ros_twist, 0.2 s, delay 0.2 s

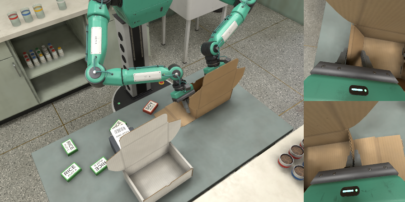R 655 -117 23, 56 3 -83, 5 -100 0, 2. L 631 100 46, 50 -1 -87, 0 -100 1, 43. Base. Camera 1300 -702 1048, -58 34 -74, 54 84 -5

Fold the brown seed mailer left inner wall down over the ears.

right_twist: {linear: {x: 0.000, y: 0.000, z: 0.000}, angular: {x: 0.00, y: 0.00, z: 0.00}}
right_gripper: {position: 0.000}
left_twist: {linear: {x: 0.004, y: 0.026, z: -0.003}, angular: {x: 0.00, y: 0.00, z: 0.00}}
left_gripper: {position: 0.021}
cmd_vel: {linear: {x: 0.000, y: 0.000}, angular: {z: 0.00}}
